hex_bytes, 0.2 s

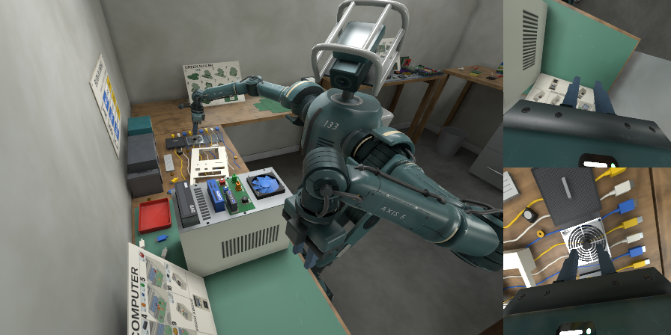R -309 691 1240, -20 98 -5, -24 0 97, 34. L 112 433 285, 0 100 0, 49 0 -87, 27. Base. Camera 759, 1 60 80, 100 -2 0

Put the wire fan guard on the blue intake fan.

80C7E888D7BA802938B11800800800800800800C23800800800
